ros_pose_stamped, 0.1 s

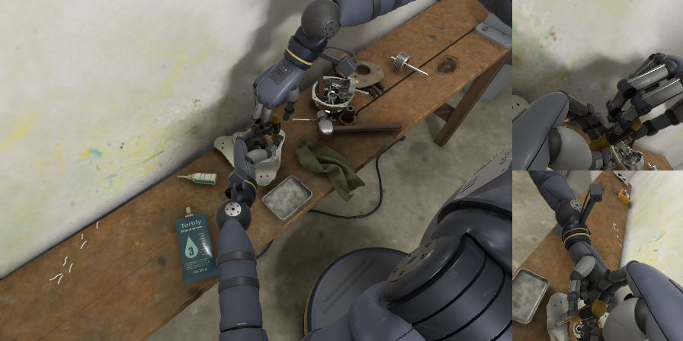R 491 58 194, 0 0 -100, 13 99 0, 33, tips 15 22 125, 23 70 125, 6 71 125, -10 41 66, -21 39 60. L 493 68 149, -3 -100 -8, -100 3 0, 14, tips 14 -31 125, 24 -60 125, 6 -60 125, -10 -42 56, -22 -42 51. Base. Camera 137 405 783, 41 -33 -85, -66 -75 -3
right_pose: {position: {x: 0.4906, y: 0.0583, z: 0.1940}, orientation: {x: 0.064, y: 0.998, z: 0.001, w: 0.001}}
right_gripper: {position: 0.0332}
right_thumb: {thumb_x: 0.0152, thumb_y: 0.0225, thumb_z: 0.1247}
right_index: {index_x: 0.0233, index_y: 0.0705, index_z: 0.1253}
right_middle: {middle_x: 0.0065, middle_y: 0.0708, middle_z: 0.1254}
right_ring: {ring_x: -0.0096, ring_y: 0.0405, ring_z: 0.0662}
right_little: {little_x: -0.0213, little_y: 0.0393, little_z: 0.0595}
left_pose: {position: {x: 0.4928, y: 0.0677, z: 0.1494}, orientation: {x: 0.511, y: -0.527, z: 0.473, w: 0.487}}
left_gripper: {position: 0.0142}
left_thumb: {thumb_x: 0.0144, thumb_y: -0.0306, thumb_z: 0.1246}
left_index: {index_x: 0.0236, index_y: -0.0597, index_z: 0.1250}
left_middle: {middle_x: 0.0058, middle_y: -0.0599, middle_z: 0.1252}
left_ring: {ring_x: -0.0100, ring_y: -0.0423, ring_z: 0.0560}
left_little: {little_x: -0.0218, little_y: -0.0416, little_z: 0.0514}
base: {forward: 0.0000, left: 0.0000, turn_left: 0.000}

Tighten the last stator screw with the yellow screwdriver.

right_pose: {position: {x: 0.4916, y: 0.0588, z: 0.1928}, orientation: {x: -0.115, y: 0.993, z: 0.001, w: 0.001}}
right_gripper: {position: 0.0336}
right_thumb: {thumb_x: 0.0153, thumb_y: 0.0226, thumb_z: 0.1247}
right_ring: {ring_x: -0.0096, ring_y: 0.0406, ring_z: 0.0664}
right_little: {little_x: -0.0207, little_y: 0.0392, little_z: 0.0587}
left_pose: {position: {x: 0.4929, y: 0.0677, z: 0.1487}, orientation: {x: 0.511, y: -0.527, z: 0.473, w: 0.488}}
left_gripper: {position: 0.0003}
left_thumb: {thumb_x: 0.0149, thumb_y: -0.0426, thumb_z: 0.1215}
left_index: {index_x: 0.0230, index_y: -0.0545, index_z: 0.1237}
left_middle: {middle_x: 0.0055, middle_y: -0.0532, middle_z: 0.1225}
left_ring: {ring_x: -0.0104, ring_y: -0.0418, ring_z: 0.0564}
left_little: {little_x: -0.0212, little_y: -0.0408, little_z: 0.0521}
base: {forward: 0.0000, left: 0.0001, turn_left: 0.000}
